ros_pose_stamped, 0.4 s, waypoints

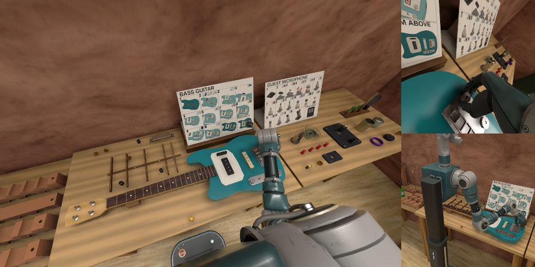R 435 -481 75, 0 3 -100, 36 -93 -2, 16, tips 15 32 124, 24 63 125, 6 63 125, -9 41 57, -21 41 52. Base. Head -17 53. Camera 123 -26 771, 58 -18 -80, -30 -95 0
pose: {position: {x: 0.4355, y: -0.4810, z: 0.0750}, orientation: {x: -0.983, y: -0.182, z: -0.002, w: 0.013}}
gripper: {position: 0.0164}
thumb: {thumb_x: 0.0153, thumb_y: 0.0318, thumb_z: 0.1238}
index: {index_x: 0.0238, index_y: 0.0635, index_z: 0.1249}
middle: {middle_x: 0.0063, middle_y: 0.0627, middle_z: 0.1246}
ring: {ring_x: -0.0094, ring_y: 0.0409, ring_z: 0.0575}
little: {little_x: -0.0214, little_y: 0.0407, little_z: 0.0520}
base: {forward: 0.0000, left: 0.0000, turn_left: 0.000}
head: {pan: -0.301, tilt: 0.921}

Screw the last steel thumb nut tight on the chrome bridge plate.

pose: {position: {x: 0.4352, y: -0.4841, z: 0.0757}, orientation: {x: -0.959, y: 0.284, z: 0.003, w: 0.008}}
gripper: {position: 0.0015}
thumb: {thumb_x: 0.0174, thumb_y: 0.0454, thumb_z: 0.1196}
index: {index_x: 0.0225, index_y: 0.0568, index_z: 0.1230}
middle: {middle_x: 0.0060, middle_y: 0.0548, middle_z: 0.1214}
ring: {ring_x: -0.0104, ring_y: 0.0418, ring_z: 0.0567}
little: {little_x: -0.0212, little_y: 0.0411, little_z: 0.0515}
base: {forward: 0.0000, left: -0.0001, turn_left: 0.000}
head: {pan: -0.303, tilt: 0.921}
